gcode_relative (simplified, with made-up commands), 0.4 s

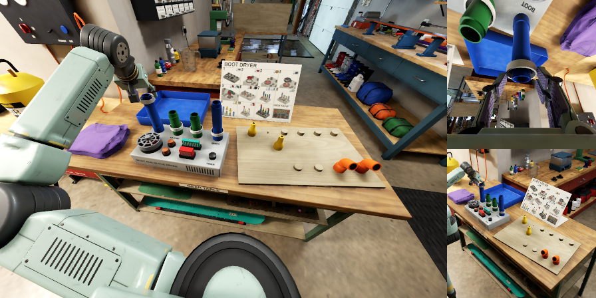R 742 404 245, 59 25 -77, -39 92 0, 57. Base. Camera 236 13 518, 69 11 -72, 16 -99 0

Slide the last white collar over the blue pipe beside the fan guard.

G91 G1 X1.4 Y0.1 Z-45.6 A-0.9 B2.5 C0.0 S53.6
